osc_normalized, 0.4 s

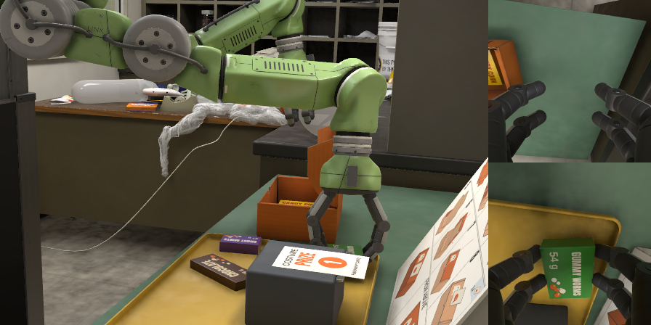R 614 -84 35, 2 -18 -98, 99 12 0, 51, tips 19 -35 147, 18 32 147, -18 33 147, -18 -34 146. L 466 369 176, 20 0 -98, -2 100 0, 53, tips 18 34 147, 18 -34 147, -18 -35 146, -18 35 146. Base. Camera 669 -995 369, -23 95 -22, 97 24 3

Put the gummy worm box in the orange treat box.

[0.002, 0.002, 0.433, 0.000, 0.000, 0.000, 0.44, 0.000, 0.024, -0.004, 0.000, -0.025, -0.001, 0.000, -0.033, -0.007, 0.000, 0.030, -0.006, 0.000, 0.000, 0.000, 0.000, 0.000, 0.000, 0.16, 0.000, 0.000, 0.000, 0.000, 0.000, 0.000, 0.000, 0.000, 0.000, 0.000, 0.000, 0.000, 0.000, 0.000, 0.000]
